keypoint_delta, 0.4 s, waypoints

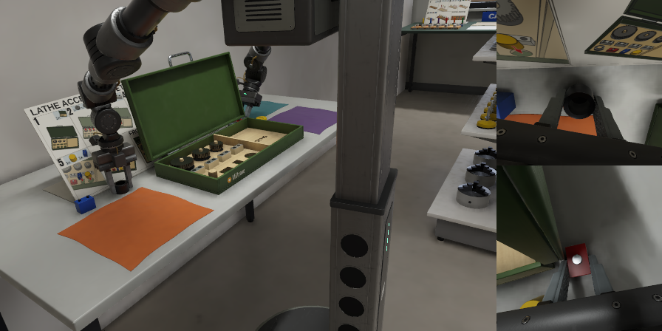R -68 502 1573, -37 82 -43, -76 0 65, 30. L -415 513 1045, 0 100 -1, 77 0 63, 41. Base. Camera 530, -3 41 91, 100 7 0

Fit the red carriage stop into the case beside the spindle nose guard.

R514490517495501505505501496 L518445490495501496504500504
